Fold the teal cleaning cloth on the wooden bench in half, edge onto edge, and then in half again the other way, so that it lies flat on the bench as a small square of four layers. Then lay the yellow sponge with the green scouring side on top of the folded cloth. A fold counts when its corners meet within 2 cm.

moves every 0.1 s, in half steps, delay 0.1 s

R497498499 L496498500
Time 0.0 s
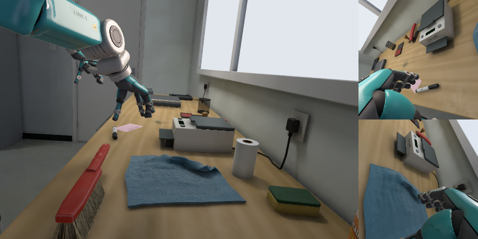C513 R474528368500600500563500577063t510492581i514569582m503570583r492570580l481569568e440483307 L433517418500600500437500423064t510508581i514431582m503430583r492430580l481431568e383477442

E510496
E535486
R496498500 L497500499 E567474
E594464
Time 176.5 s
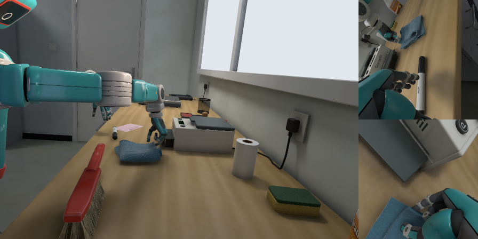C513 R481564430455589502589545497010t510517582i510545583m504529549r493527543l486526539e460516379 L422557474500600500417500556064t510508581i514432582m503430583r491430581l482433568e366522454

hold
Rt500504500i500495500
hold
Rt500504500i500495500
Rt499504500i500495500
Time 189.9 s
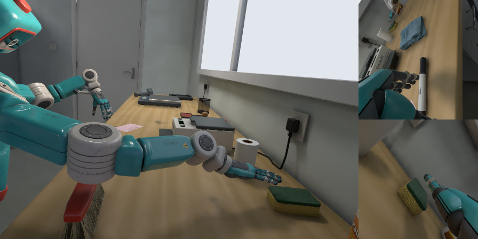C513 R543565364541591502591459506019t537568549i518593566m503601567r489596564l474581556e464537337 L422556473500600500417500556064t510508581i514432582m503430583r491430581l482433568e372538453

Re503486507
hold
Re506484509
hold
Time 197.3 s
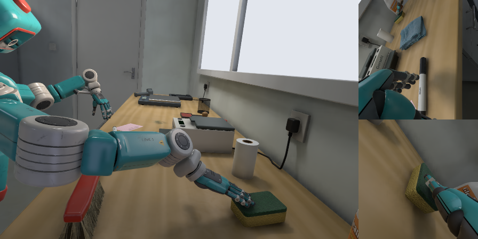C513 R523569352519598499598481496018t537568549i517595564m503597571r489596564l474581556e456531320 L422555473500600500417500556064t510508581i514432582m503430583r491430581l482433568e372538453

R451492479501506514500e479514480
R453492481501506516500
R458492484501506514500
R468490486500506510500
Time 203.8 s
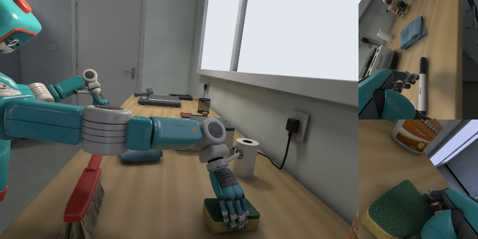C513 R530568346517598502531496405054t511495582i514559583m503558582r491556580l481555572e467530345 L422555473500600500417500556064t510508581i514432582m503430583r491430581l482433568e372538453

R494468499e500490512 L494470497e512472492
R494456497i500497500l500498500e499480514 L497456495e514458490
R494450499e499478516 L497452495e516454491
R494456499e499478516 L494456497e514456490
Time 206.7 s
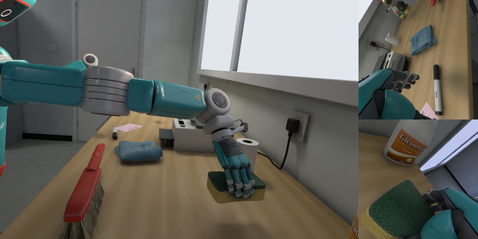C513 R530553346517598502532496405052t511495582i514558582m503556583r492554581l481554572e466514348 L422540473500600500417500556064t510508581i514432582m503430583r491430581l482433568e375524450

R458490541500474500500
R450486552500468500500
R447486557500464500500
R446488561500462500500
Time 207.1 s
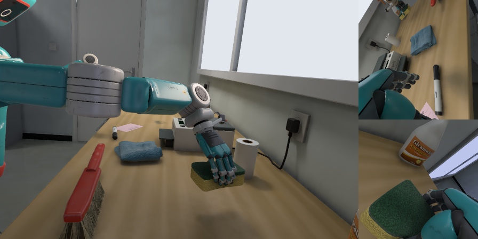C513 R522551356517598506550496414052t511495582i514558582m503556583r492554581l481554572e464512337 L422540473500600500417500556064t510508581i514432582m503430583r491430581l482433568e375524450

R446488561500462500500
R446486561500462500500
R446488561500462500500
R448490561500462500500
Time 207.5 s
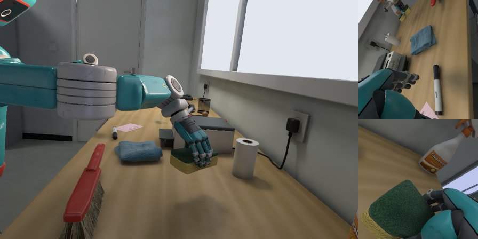C513 R511548369515598510572496431052t511495582i514558582m503556583r492554581l481554572e463512333 L422540473500600500417500556064t510508581i514432582m503430583r491430581l482433568e375524450

R448492559500462502500
R448494559500462502500e505490517 Le502496498
R446498561500462500500e506488522
R448498559500462500500
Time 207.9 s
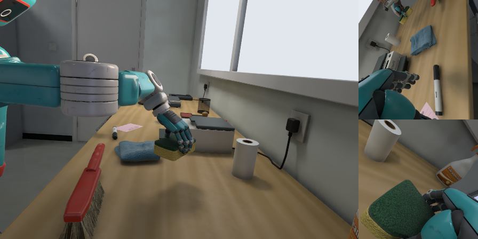C513 R500547383511599513589496454052t511495582i514558582m503556583r492554581l481554572e464511335 L422540473500600500417500556064t510508581i514432582m503430583r491430581l482433568e375524450

R448500559500462500500
R449502558500462500500
R450502558502462500500
R450502558502462500500
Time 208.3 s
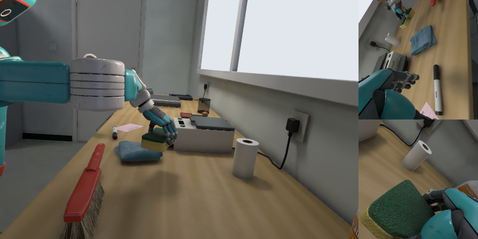C513 R490548396507599515598496481052t511495582i514558582m503556583r492554581l481554572e465510339 L422540473500600500417500556064t510508581i514432582m503430583r491430581l482433568e375524450

R450502558500462500500
R449502558500462500500
R449502558500464500500e503494547
R451506556500464500500e501490547
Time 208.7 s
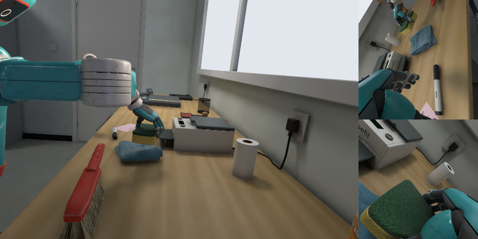C513 R479549408502599517599496510052t511495582i514558582m503556583r492554581l481554572e466510346 L422540473500600500417500556064t510508581i514432582m503430583r491430581l482433568e375524450

R458520549500470500500e502500543
R469532537500478500500
R480540519
R491540506
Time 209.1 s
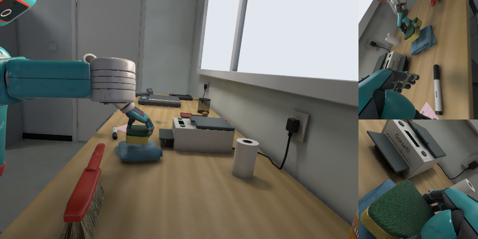C513 R471554418499599517596496529052t511495582i514558582m503556583r492554581l481554572e466510355 L422540474500600500417500556064t510508581i514432582m503430583r491430581l482433568e375524450

R493536503
R496530501
R498518500
hold
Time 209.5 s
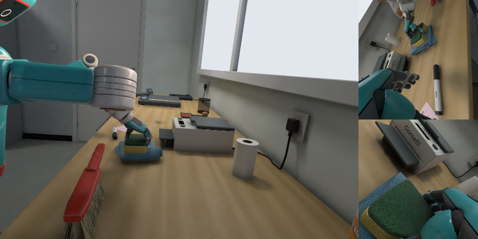C513 R471561419499599517596496529052t511495582i514558582m503556583r492554581l481554572e466513357 L422540473500600500417500556064t510508581i514432582m503430583r491430581l482433568e375524450

R496500497500498500500
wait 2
R498498500
Rt499499500i500505499m500508499r500506499l500507499
Rt498487495i500520494m500520495r500523495l499517494
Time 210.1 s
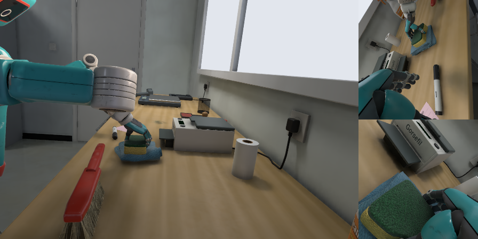C513 R471562419499599517595496530052t511495582i514558582m503556583r492554581l481554572e466514357 L422540473500600500417500556064t510508581i514432582m503430583r491430581l482433568e375524450

Rt498482490i500527488m500529489r500531489l498526485
Rt498484488i500523489m500523490r500525489l499522484
Rt500490492m500514492l500513489
Ri500504497r500505496l500505494
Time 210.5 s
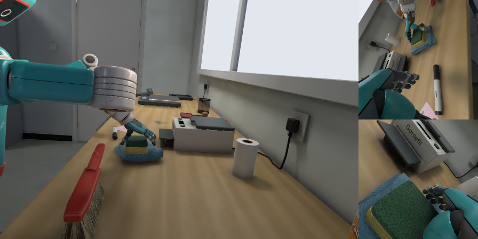C513 R471562419499599517595496530063t509481575i514583573m502583574r492583572l480579559e466514357 L422540473500600500417500556064t510508581i514432582m503430583r491430581l482433568e375524450

Rm500502499
hold
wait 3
R498496498
R498480498
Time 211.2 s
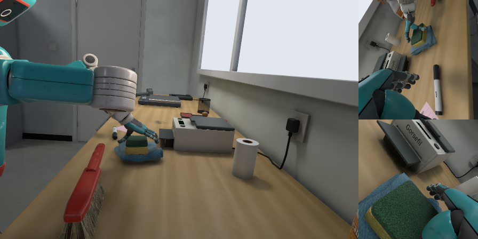C513 R471562419498599517595496530063t510475570i514587570m502588571r491588568l479584554e466514357 L422540473500600500417500556064t510508581i514432582m503430583r491430581l482433568e375524450

R498460498
R501438494
R505424485
R517426464
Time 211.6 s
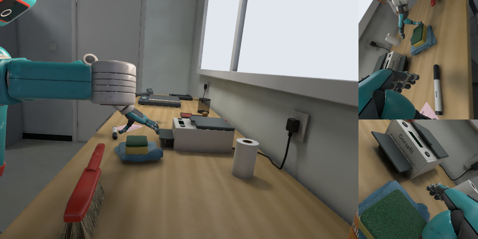C513 R471552418499599517595496530063t510475570i514587570m502588571r491588568l479584554e467511356 L422540474500600500417500556064t510508581i514432582m503430583r491430581l482433568e375524450

R531434445
R537444434
R538450430
R537456432
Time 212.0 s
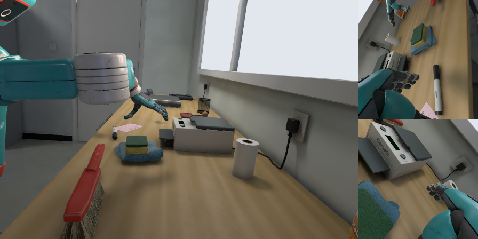C513 R478539407499599517595496530063t510475570i514587570m502588571r491588568l479584554e465507343 L422540473500600500417500556064t510508581i514432582m503430583r491430581l482433568e375524450

R534460439
R525470454500500500500
R514480470
R505488487
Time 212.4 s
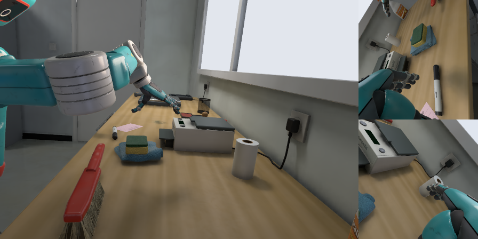C513 R485531395498599517595497530063t510475570i514587570m502588571r491588568l479584554e462509331 L422540473500600500417500556064t510508581i514432582m503430583r491430581l482433568e375524450

hold
hold
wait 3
R498500498
hold
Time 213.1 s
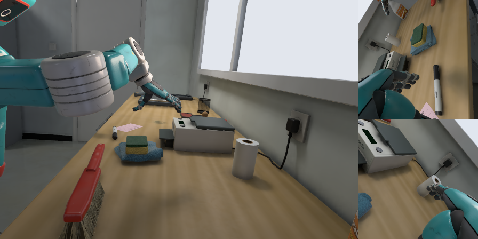C513 R486531394498599517595497530063t510475570i514587570m502588571r491588568l479584554e462509330 L422540473500600500417500556064t510508581i514432582m503430583r491430581l482433568e375524450

hold
hold
R486510518t500504503i500495504m500494504r500495504l501496505
R475522538
R461534556m500494504r500495504e516486554
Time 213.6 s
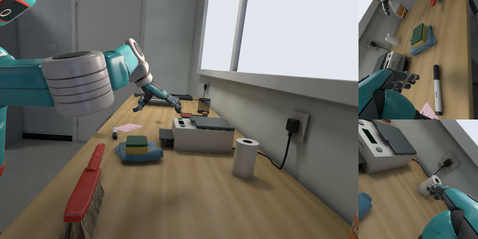C513 R485532395498599517595497530063t510476571i514586571m502587572r491587569l480583554e462509331 L422540473500600500417500556064t510508581i514432582m503430583r491430581l482433568e375524450

R452542570t500502502i500496503m500496503r500496503l501497503e519486573
R447546578e517488583
R448552574t500502501
R461558558t500502502r500499501
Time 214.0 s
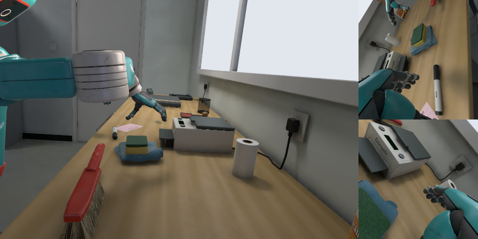C513 R476541410498599517595496530063t510480574i514581575m502581576r492581574l481578560e466506345 L422540473500600500417500556064t510508581i514432582m503430583r491430581l482433568e375524450

R473562538t500501501i500499501m500499501
R485562517i500499501
R493558503t500501500m500499500
R498550498m500500499
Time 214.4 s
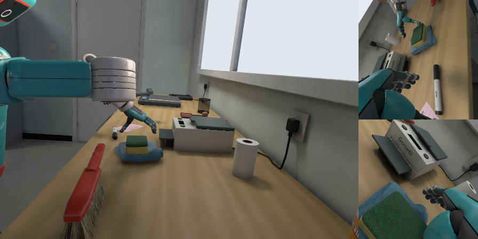C513 R470554419498599517595497530063t510481575i514579576m503580577r492580574l481578560e466510356 L422540474500600500417500556064t510508581i514432582m503430583r491430581l482433568e375524450

R498540498
R498522498
hold
hold
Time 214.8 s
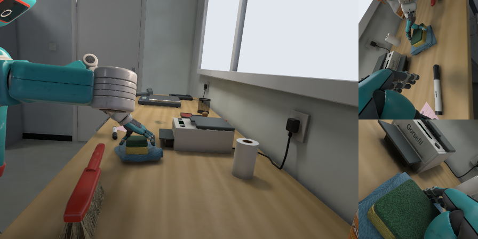C513 R470563419498599517595497530063t510482575i514579577m503579577r492580575l481578560e467514357 L422540473500600500417500556064t510508581i514432582m503430583r491430581l482433568e375524450

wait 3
R498498498
hold
hold
Rt500502502i500494504m500495504r500493504l500495504
Rt500511506i500487506m500489506r500487506l500490508
Ri500485505m500489505r500487505l500490508
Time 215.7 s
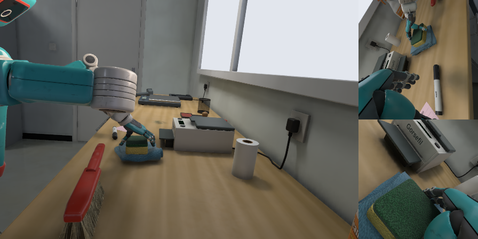C513 R470562419498599517595497530063t510483576i514577579m503577579r492577577l481575562e467514357 L422540473500600500417500556064t510508581i514432582m503430583r491430581l482433568e375524450

Rt500509504i500487503m500488503r500488502l501490506
Rm500490501r500494500l501492504
Rt500510501m500494500r500495500l500499501
Rt500503501m500501500r500495500l500495502
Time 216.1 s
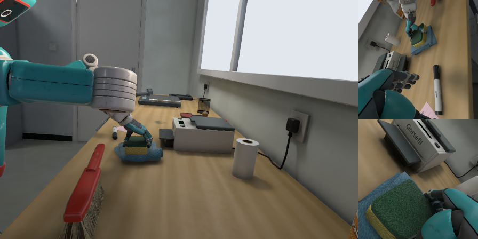C513 R470562419498599517595497530062t510492581i514564583m503563583r492563580l482564570e467514357 L422540473500600500417500556064t510508581i514432582m503430583r491430581l482433568e375524450

Rt500503501m500501500
Rt500505502i500493500m500497500r500493500l500491502
hold
hold
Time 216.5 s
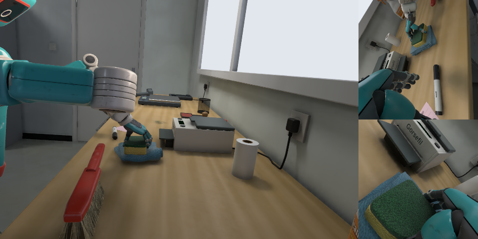C513 R470562419498599517595497530059t510493581i513562583m503562583r492559580l482558572e467514357 L422540473500600500417500556064t510508581i514432582m503430583r491430581l482433568e375524450

hold
hold
R498482500
R502466502
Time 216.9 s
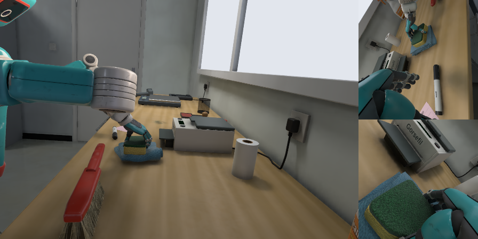C513 R470562419498599517595497530057t510493582i513560582m503560583r491557580l481556572e467514357 L422540473500600500417500556064t510508581i514432582m503430583r491430581l482433568e375524450

R514468511
R527480519e499484518
R527500521e498496522 Le504496499
R521516516e498508524
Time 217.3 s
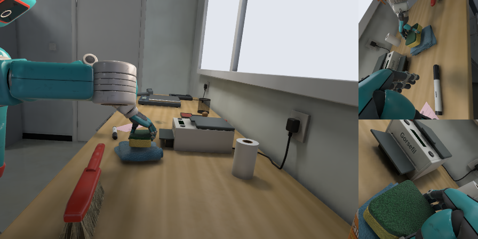C513 R474557422498599517595497530057t510494582i513560582m503560583r491557580l481556572e466511358 L422541473500600500417500556064t510508581i514432582m503430583r491430581l482433568e375524450

R511524508
R502524500
R496514497
hold
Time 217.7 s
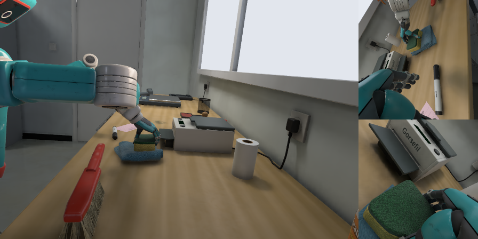C513 R477562424498599517595497530057t510494582i513560582m503560583r491557580l481556572e466513360 L422540474500600500417500556064t510508581i514432582m503430583r491430581l482433568e375524450

hold
hold
R498504500t500503501i500499500m500502500r501500500l500502500
R498506500t500496498i500508498m500510498r500510499l500511497
Rt499489495i500518494m500518495r500519496l500518492
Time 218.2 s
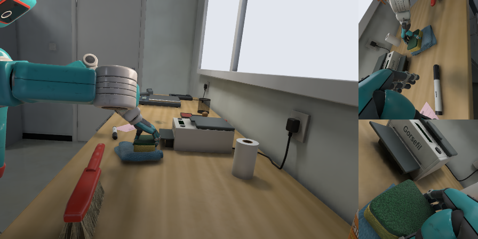C513 R477563424498599517595497530058t511493582i513561582m503561583r492558580l481558572e466513361 L422540473500600500417500556064t510508581i514432582m503430583r491430581l482433568e375524450

Rt500488493i500519493m500519493r500521493l500518489
R498496498t498489493r500515494
R498488498r500508496
R496470497t500499499l500503497
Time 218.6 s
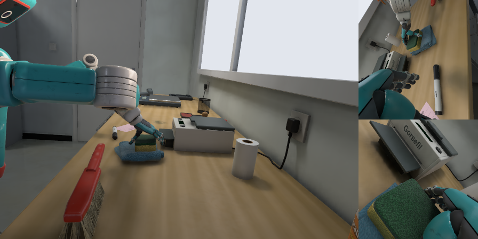C513 R477563424498599517595497530063t510480574i514581575m503581576r492580574l481577561e466514361 L422540474500600500417500556064t510508581i514432582m503430583r491430581l482433568e375524450

R499452496
R507430487
R515416472
R530424449
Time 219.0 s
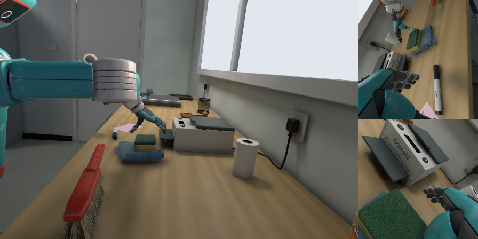C513 R478551422498599517595496530063t510480574i513582575m503582575r492582573l481579559e466510358 L422540474500600500417500556064t510508581i514432582m503430583r491430581l482433568e375524450

R544442427
R552454416e492494423
R555458415
R552458418
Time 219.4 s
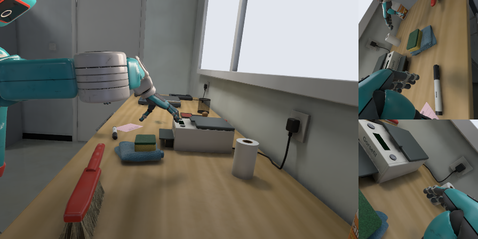C513 R488538407498599517595496530063t510480574i513582575m503582575r492582573l481579559e465507343 L422540473500600500417500556064t510508581i514432582m503430583r491430581l482433568e375524450

R546462427
R535470443
R522480461
R510488481
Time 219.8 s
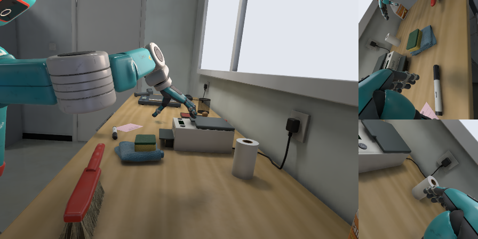C513 R498532393498599517595497530063t510480574i513582575m503582575r492582573l481579559e462508332 L422540473500600500417500556064t510508581i514432582m503430583r491430581l482433568e375524450

hold
hold
hold
hold
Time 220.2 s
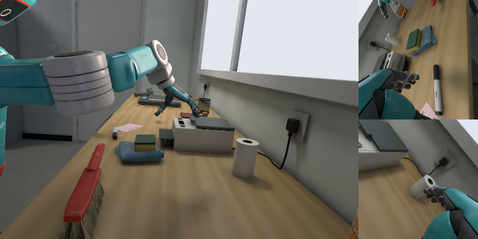C513 R499531391498599517595497530063t510480574i513582575m503582575r492582573l481579559e462508331 L422540473500600500417500556064t510508581i514432582m503430583r491430581l482433568e375524450

hold
hold
hold
hold
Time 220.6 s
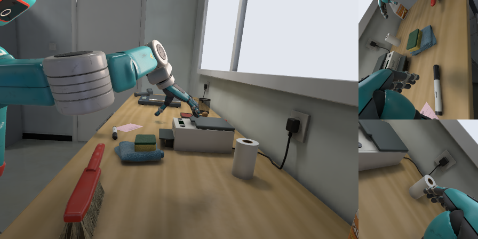C513 R499531391498599517595497530063t510480574i513582575m503582575r492582573l481579559e462508331 L422540473500600500417500556064t510508581i514432582m503430583r491430581l482433568e375524450

hold
hold
hold
hold
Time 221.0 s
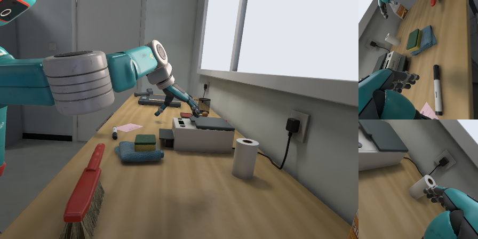C513 R499531391498599517595497530063t510480574i513582575m503582575r492582573l481579559e462508331 L422540473500600500417500556064t510508581i514432582m503430583r491430581l482433568e375524450

done
